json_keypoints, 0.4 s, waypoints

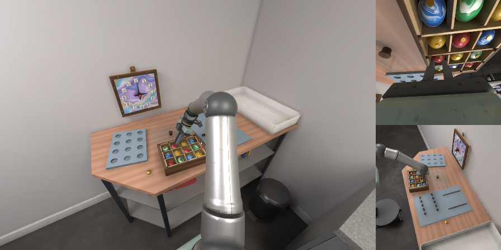R 593 -132 85, 1 50 -87, -99 10 5, 19. Camera 8 109 704, 69 -37 -62, -47 -88 0
{"arm": {"points": [591.2, -191.2, 189.1, 612.2, -133.7, 84.0, 573.1, -129.7, 85.8]}}

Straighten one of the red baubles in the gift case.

{"arm": {"points": [589.9, -187.6, 168.0, 611.3, -129.4, 63.4, 572.2, -125.4, 65.0]}}
